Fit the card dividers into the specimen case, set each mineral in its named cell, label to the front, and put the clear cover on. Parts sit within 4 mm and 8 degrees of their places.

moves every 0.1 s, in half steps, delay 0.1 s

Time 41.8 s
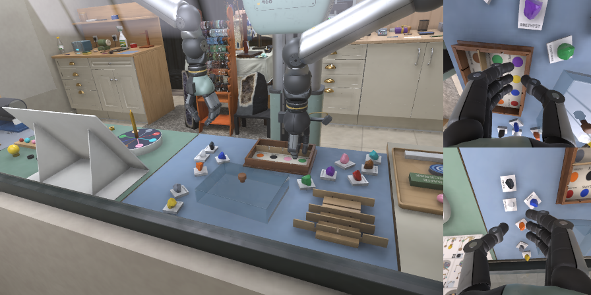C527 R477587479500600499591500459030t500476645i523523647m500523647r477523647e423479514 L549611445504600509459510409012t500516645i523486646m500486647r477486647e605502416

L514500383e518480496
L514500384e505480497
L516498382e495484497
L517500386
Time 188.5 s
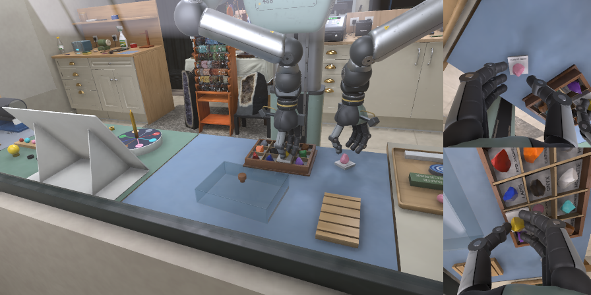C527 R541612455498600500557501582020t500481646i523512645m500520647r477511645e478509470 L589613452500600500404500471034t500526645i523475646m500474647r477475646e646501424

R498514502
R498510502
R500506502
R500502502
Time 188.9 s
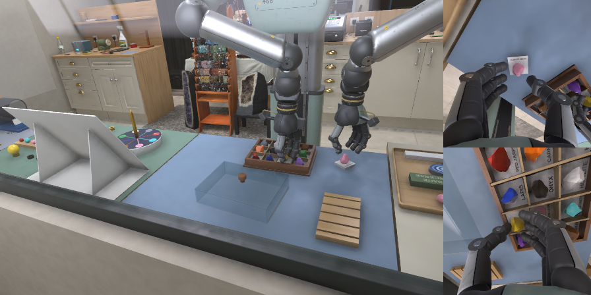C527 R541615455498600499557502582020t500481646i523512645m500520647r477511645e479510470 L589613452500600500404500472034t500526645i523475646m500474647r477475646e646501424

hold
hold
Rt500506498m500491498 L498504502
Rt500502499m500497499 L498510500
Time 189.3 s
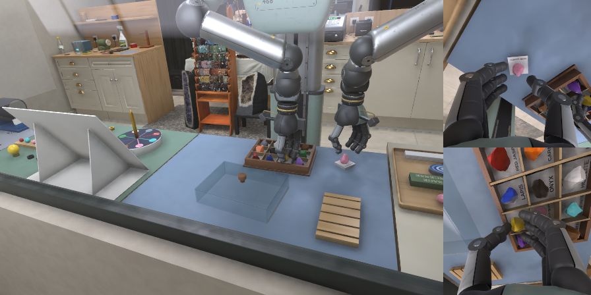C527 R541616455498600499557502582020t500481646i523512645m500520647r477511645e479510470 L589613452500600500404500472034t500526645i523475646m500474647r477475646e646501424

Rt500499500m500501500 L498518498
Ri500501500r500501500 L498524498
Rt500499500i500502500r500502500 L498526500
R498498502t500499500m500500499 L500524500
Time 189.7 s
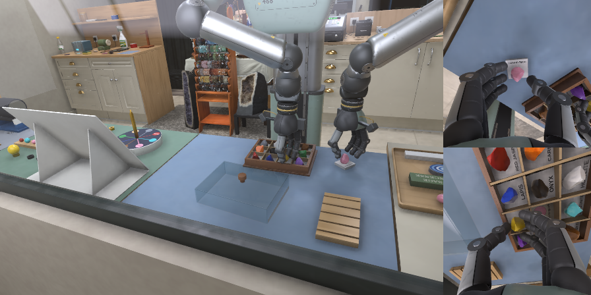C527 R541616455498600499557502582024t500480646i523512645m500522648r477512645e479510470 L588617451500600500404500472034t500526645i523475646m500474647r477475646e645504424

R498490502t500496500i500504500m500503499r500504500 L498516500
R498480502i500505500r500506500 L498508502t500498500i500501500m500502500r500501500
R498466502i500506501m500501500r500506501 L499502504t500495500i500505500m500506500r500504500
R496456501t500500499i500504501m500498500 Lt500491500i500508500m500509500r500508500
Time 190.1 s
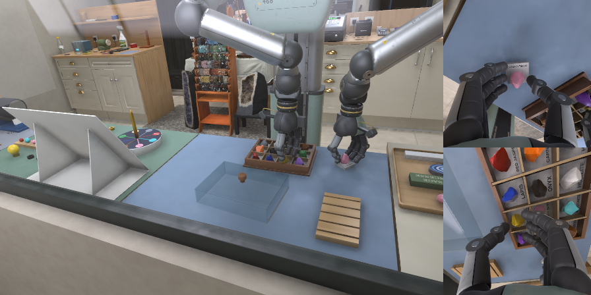C527 R541613455498600499557502582029t500477646i523516645m500524647r477516645e479509469 L588621451500600500404500472033t500526645i523475646m500475647r477476646e644506424

R488450492502498500500t500498499i500506501m500501500r500506501e489462494 Lt500490500i500511500m500511500r500510500
R477454480t500494500i500508501m500505500r500508501e488440490 Lt500495500i500505500m500506500r500504500
R457464462502498498500t500494500m500505500e477444497 Lt500501500i500505500m500500499r500504500
R442478449503496497500i500505500m500503500 Lt500497499i500500499m500504499r500499500
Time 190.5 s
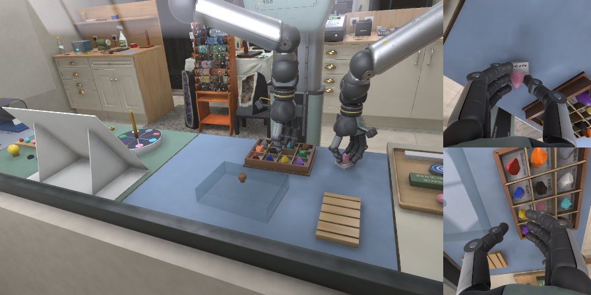C527 R538603451499600500556501583033t500474645i523524647m500525647r477524647e476500468 L588621451500600500404500472020t500520646i523484647m500481648r477484646e644506424

R427490438503496497500 Lt500493497i500501499m500505498r500501499
R419496429503496497500 L498500502t500490497i500502499m500507498r500503499
R417498426503494497500 Lt500490497i500503499m500508498
R421498427503494497500 Lt500492497
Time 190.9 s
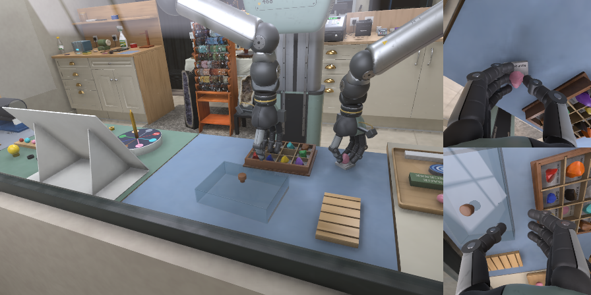C527 R522601437501600503553497585038t500471645i523527647m500527647r477526647e468494470 L588621451500600500404500472019t500518645i523486646m500481647r477485646e644506424

R429498437503496497500
R439498445502496498500 Lm500510497
R458498464 L500494502t500493498
R473498479500498500500 L498488502
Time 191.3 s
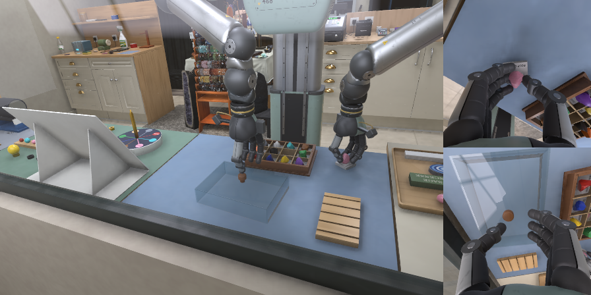C527 R508601423503600505550494586038t500471645i523527647m500527647r477526647e467493471 L588621451500600500404500472019t500517644i523488645m500480648r477487645e644506424

R486498491 L498482502
R496498499500500500500 L500478502
L500480502
L498484502
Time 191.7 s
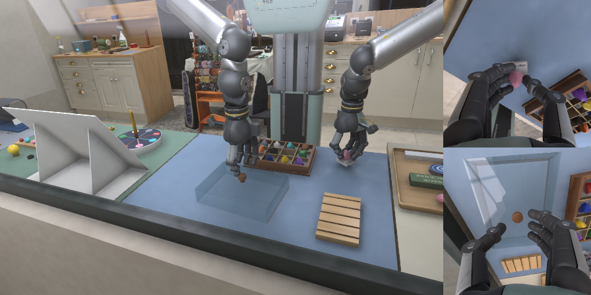C527 R505601420503600506550494587038t500471645i523527647m500527647r477526647e467493470 L589617451500600500404500472019t500517645i523488645m500480648r477487645e645504424

hold
hold
hold
L497492505
L493482506
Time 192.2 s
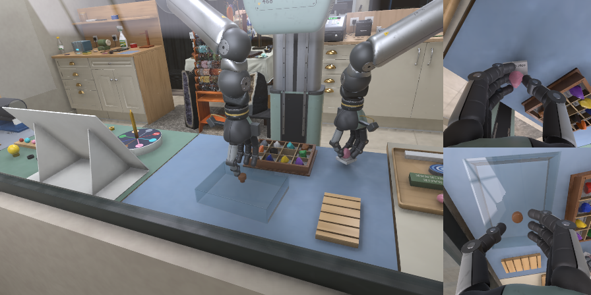C527 R505601420503600506550494587038t500471645i523527647m500527647r477526647e467493470 L588616451500600500404500472019t500517645i523488645m500480648r477487645e645503424

L487472507500496500500
L481466508500488500500
L471466510500472500500e468488484
L463472516500454500500e455494481
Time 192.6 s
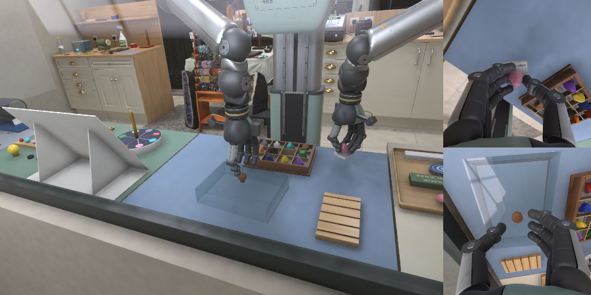C527 R505601420503600506550494587038t500471645i523527647m500527647r477526647e467493470 L586611452500600500405500468019t500517645i523488645m500480648r477487645e644502423

L457482517500436500500e445504483
L453492518502422500500
L451498519502412498500
L453498518500412498500
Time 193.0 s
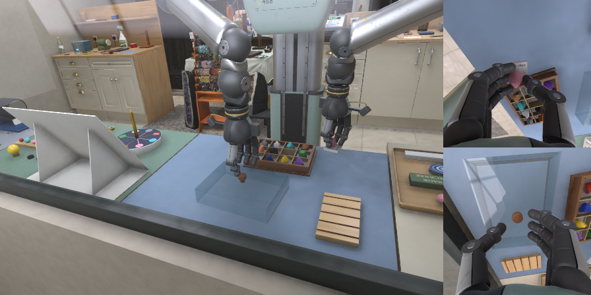C527 R505601420503600506550494587038t500471645i523527647m500527647r477526647e467493470 L577607455499600500429499429019t500517645i523488645m500480648r477487645e633502419

L451498519500410498500
L451498519500410500500
L451498521500410500500e442516498
L451498519500410500500m500511496r500501500e429494495
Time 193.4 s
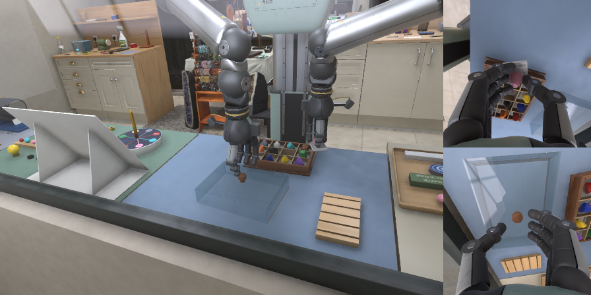C527 R505601420503600506550494587038t500471645i523527647m500527647r477526647e467493470 L566607458500600499489499401019t500517645i523488645m500480648r477487645e620507418

L451498519500412498500e429492495
L451500519502412498500e433494500
L453504520502420500500e439494503
L456508515500432500500e450504507
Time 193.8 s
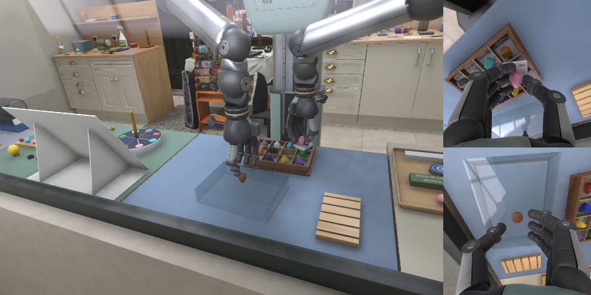C527 R505601420503600506550494587038t500471645i523527647m500527647r477526647e467493470 L555607462501600499552499415019t500517645i523488645m500481647r477488645e604507417

L466514513500452500500e465516509
L472516512500470500500e475520509
L481514508500486500500
L491510504
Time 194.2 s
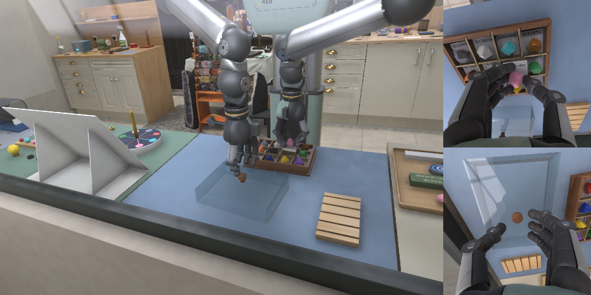C527 R505601421503600506550494587038t500471645i523527647m500527647r477526647e467493470 L547610464501600500581499441019t500517645i523488645m500481647r477488645e595510419

L497504503
hold
hold
L500502502498500500500
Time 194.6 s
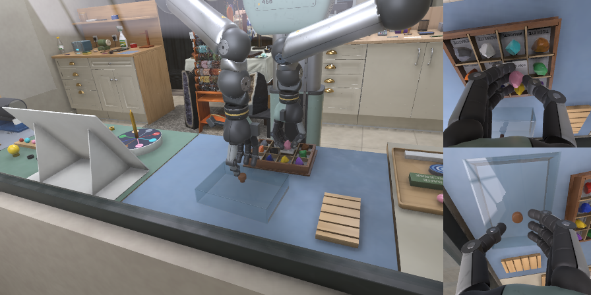C527 R505601421503600506550494587038t500471645i523527647m500527647r477526647e467493470 L546612465501600500582499443019t500517645i523488645m500481647r477488645e594511420

L500504502498500498500
L501508504497500497500
L499512504497500497500
L500514502
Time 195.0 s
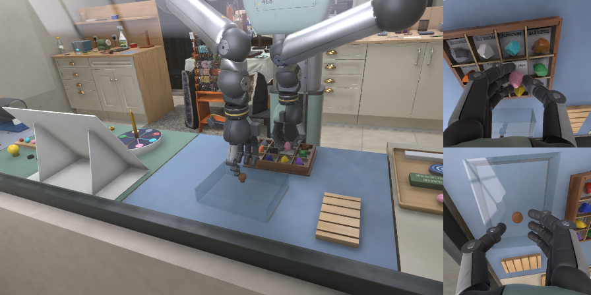C527 R505601421503600506550494587038t500471645i523527647m500527647r477526647e467493470 L546613465502600498582497443019t500517645i523488645m500481647r477488645e592512420

L502514500500500502500
L502512500503500503500
L502508502503500503500
L500502502501500504500
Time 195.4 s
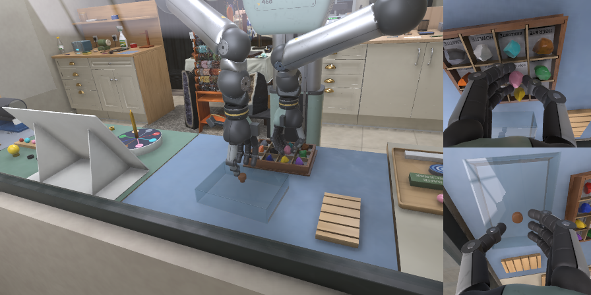C527 R505601421503600506550494587038t500471645i523527647m500527647r477526647e467493470 L546616465501600499582498443019t500517645i523488645m500481647r477488645e593514421

L500500502
hold
hold
R501502504 Lt500495498m500508498
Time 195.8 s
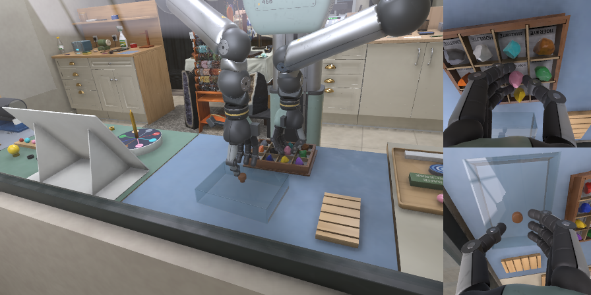C527 R505601421503600506550494587038t500471645i523527647m500527647r477526647e467493470 L546617465500600499582499443019t500517645i523488645m500481647r477488645e595514421

R501506504 Lt500498499m500503499
R501512506 Lt500501500m500499500
R499518506500502500500 Li500499500r500499500
R499524506 Lt500501500i500498500r500498500
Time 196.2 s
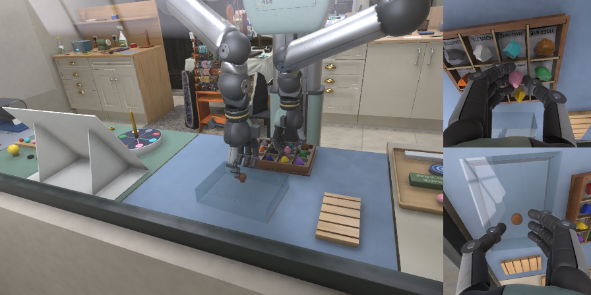C527 R505603421503600506550494586038t500471645i523527647m500527647r477526647e467494470 L546617465500600499582499443021t500518645i523488645m500479648r477488645e595514421

R499524506 L500496502t500502500m500499500
R501522504 L500490502t500504500i500496500m500497499r500496500
R501518504 L500482502t500505500i500496500r500496500
R500510502 L502468502i500495501m500499500r500495501
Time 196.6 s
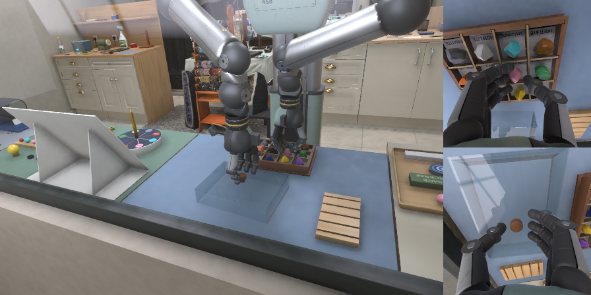C527 R505609422503600506551493586038t500471645i523527647m500527647r477526647e468498471 L546616465500600499582499443025t500520645i523485645m500478647r477485645e595514421

R500506502t500502500i500498500m500497500r500498500 L508456500t500502500i500496501m500502500r500496501
Rt500506500i500495500m500494500r500494500 L522452499t500502500i500494501m500501500r500494501e513456485
Rt500509500i500491500m500491500r500491500 L542458497t500502500e521442481
Rt500511500i500489500m500489500r500489500 L570470493m500499500e554454482
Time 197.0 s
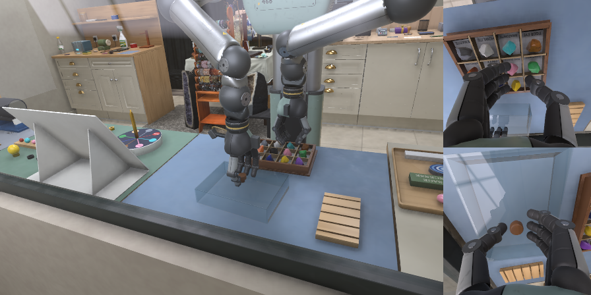C527 R505610422503600506551494586032t500474645i523524647m500524647r477523647e469499471 L549606464500600499582500443028t500523645i523480646m500478647r477480646e596508419

Rt500511500i500489500m500494500r500494500 L592484491e589476487
Rt500501500i500495500m500494500r500494500 L604494488502500500500e622496498
Rt500502499i500500499m500497499r500499500 L608498489
Rt500506497i500500499m500494498r500497499 L600500491500500500500
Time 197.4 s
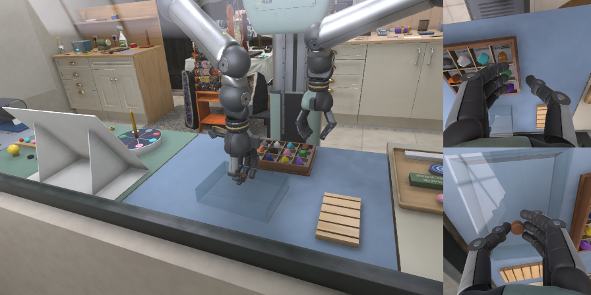C527 R505610422503600506551494586021t500480646i523514647m500518648r477514647e469499471 L570604462500600500582500443030t500525645i523477646m500477647r477477646e614501416

Rt500511496i500498499m500493497r500496498 L586500492
Rt500513495i500496499m500492497r500495498 L558498494
L536498496
Ri500497499m500490497 L516498501
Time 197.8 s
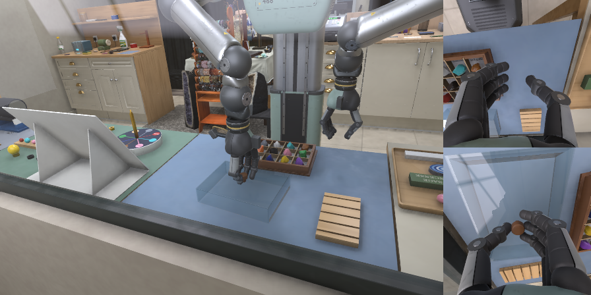C527 R505610422503600506551494586019t500482645i523512645m500519648r477510645e469499471 L586604460500600500582500443030t500525645i523477646m500477647r477477646e639500421

Rm500488496
Rt500509497 L498500502
hold
R500494502
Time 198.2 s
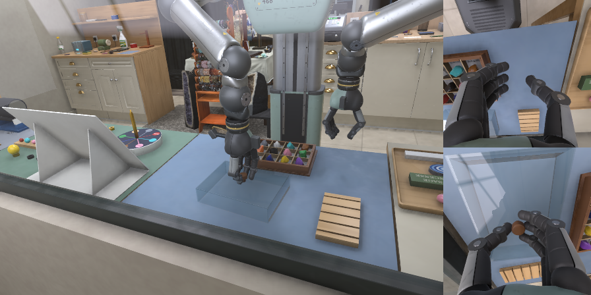C527 R505610422503600506551493586019t500483645i523511645m500519647r477509645e469499471 L588604460500600500582500443030t500525645i523477646m500477647r477477646e642500422

R500492502
R500486502
R498482502
R498480502
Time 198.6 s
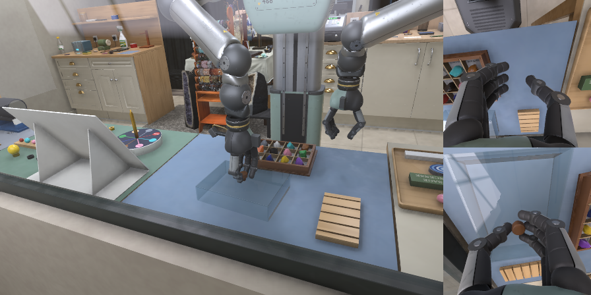C527 R505609421503600506551494586018t500483645i523510645m500519648r477509645e469498470 L588604460500600500582500443030t500525645i523477646m500477647r477477646e642500422

R498478502
R498482502
R499488504
hold
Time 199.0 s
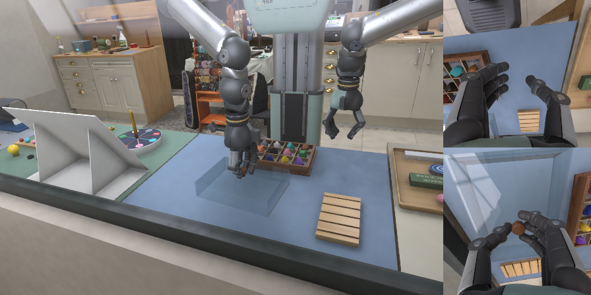C527 R505606421503600506550494586018t500483645i523510645m500519648r477509645e468496471 L588604460500600500582500443030t500525645i523477646m500477647r477477646e642500422

hold
hold
R498492502
R498486502
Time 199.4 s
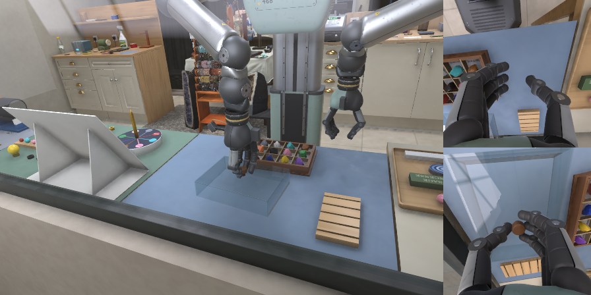C527 R505605422503600506551494586018t500483645i523510645m500519648r477509645e467496471 L588604460500600500582500443030t500525645i523477646m500477647r477477646e642500422

R500478502
R501470506
R507466513
R515466523
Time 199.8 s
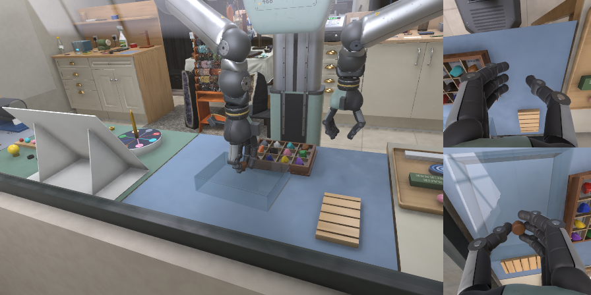C527 R505600422503600505551494586018t500483645i523510645m500519648r477509645e466493471 L588604460500600500582500443030t500525645i523477646m500477647r477477646e642500422

R527470539502498498500
R536476554502496498500
R548488570502494500500
R556494578
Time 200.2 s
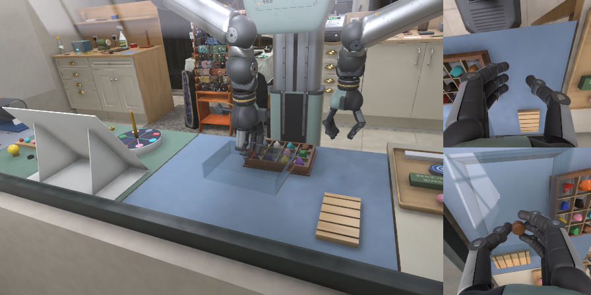C527 R512595431503600506549493587018t500483645i523510645m500519648r477509645e463490472 L588604460500600500582500443030t500525645i523477646m500477647r477477646e642500422

R563496585502496500500
R563498587502494498500
R562498587502494498500
R559498586502494500500e519512492
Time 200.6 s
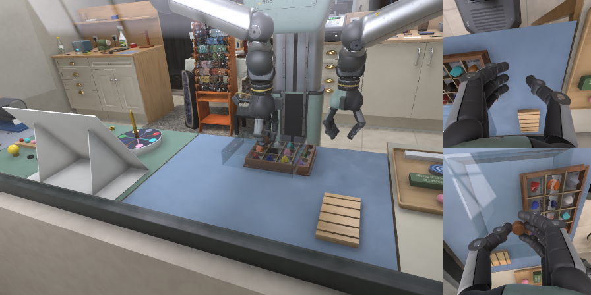C527 R525595449504600507545492589018t500483645i523510645m500519648r477509645e463493473 L588604460500600500582500443030t500525645i523477646m500477647r477477646e642500422

R556500580502494500500e526510488
R550504571502494500500e530512487
R540508555m500487496r500499500
R529512539
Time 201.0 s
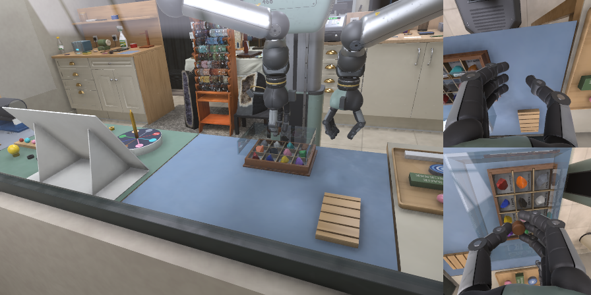C527 R537596465503600508541491591018t500483645i523510645m500519648r477509645e468495470 L588604460500600500582500443030t500525645i523477646m500477647r477477646e642500422

R516514525502498498500
R505514513
R499510506
R501504504
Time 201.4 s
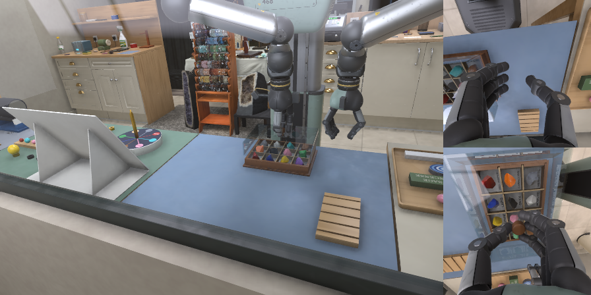C527 R540600470504600509541490591019t500483645i523510645m500519648r477508645e471499470 L588604460500600500582500443030t500525645i523477646m500477647r477477646e642500422

R500500502
R500498502498500500500
R498498502
hold
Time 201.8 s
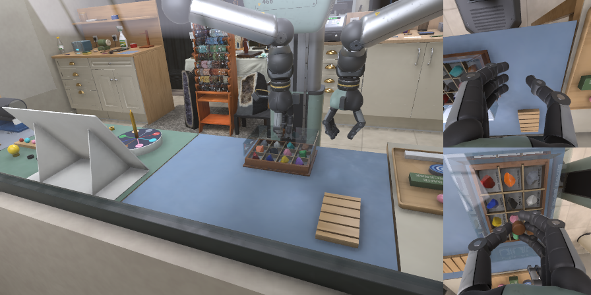C527 R541600470504600508541491591018t500483645i523510645m500519648r477508645e471500470 L588604460500600500582500443030t500525645i523477646m500477647r477477646e642500422

Ri500499500m500486495
R498498502502500500500
R496498501
R494498499503500497500
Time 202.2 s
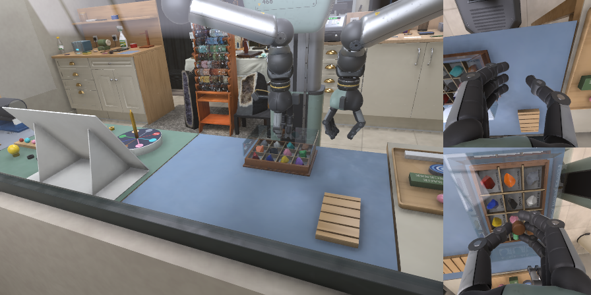C527 R540600470504599509541490591018t500483645i523510645m500519648r477508645e471500470 L588604460500600500582500443030t500525645i523477646m500477647r477477646e642500422

R492500500505500497500
R492502500505500497500
R492502502503500497500
R497504503
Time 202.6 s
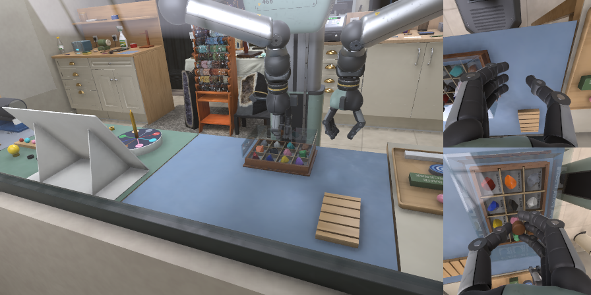C527 R539601469506599513540486590018t500483645i523510645m500519648r477508645e469500471 L588604460500600500582500443030t500525645i523477646m500477647r477477646e642500422

R498506502
R501504504
R503500503
R503498503
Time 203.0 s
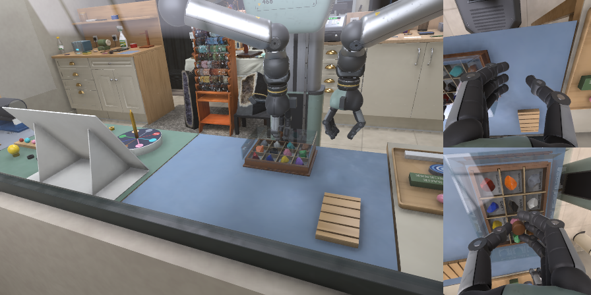C527 R539602469506599513540485590018t500483645i523510645m500519648r477508645e469501471 L588604460500600500582500443030t500525645i523477646m500477647r477477646e642500422

R503498503
R503500505
R503500503
R503500503498502502500
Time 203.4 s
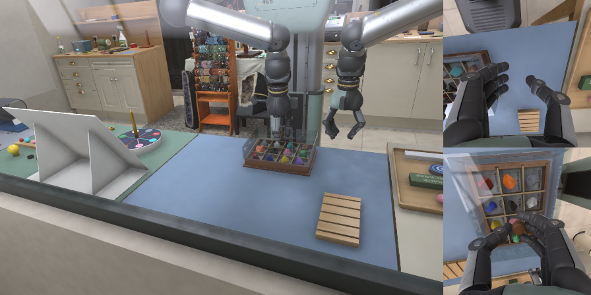C527 R540603469506599513540485590018t500483645i523510645m500519648r477508645e469502471 L588604460500600500582500443030t500525645i523477646m500477647r477477646e642500422

hold
R501500504498500502500
R500502502499500504500
R500502502
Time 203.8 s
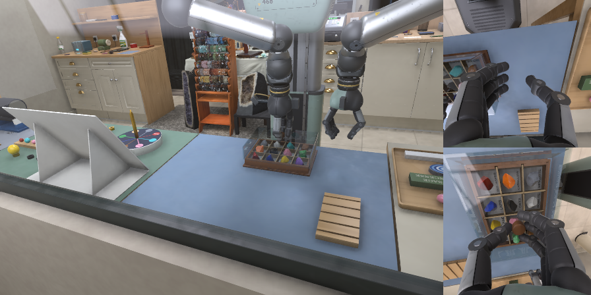C527 R540603470505599512541487590018t500483645i523510645m500519648r477508645e471502470 L588604460500600500582500443030t500525645i523477646m500477647r477477646e642500422

R501502504498500502500
R499504504
R498506502t500508498m500485495
R497508503
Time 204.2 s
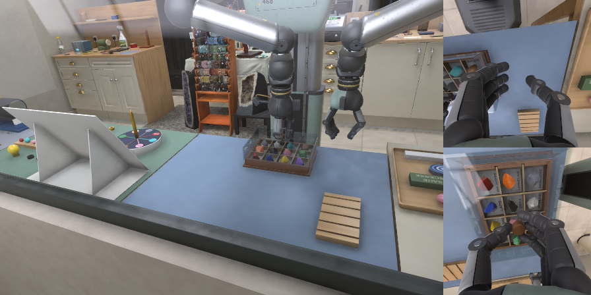C527 R540605470503599512542488590018t500483645i523510645m500519648r477508645e473503470 L588604460500600500582500443030t500525645i523477646m500477647r477477646e642500422

R497510503
R498512502
R498512502
R498508502
